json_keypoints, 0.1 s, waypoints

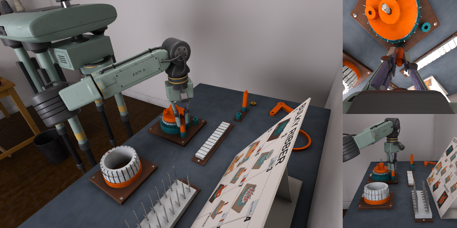R 620 28 96, 0 -1 -100, 68 74 -1, 16. Base. Camera 983 -438 516, -55 62 -55, 79 60 -11
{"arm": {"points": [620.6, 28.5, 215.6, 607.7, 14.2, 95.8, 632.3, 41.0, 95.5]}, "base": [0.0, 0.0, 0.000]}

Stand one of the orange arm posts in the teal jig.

{"arm": {"points": [621.0, 28.6, 214.9, 603.0, 9.5, 95.2, 637.1, 45.7, 94.7]}, "base": [0.7, -0.3, 0.001]}
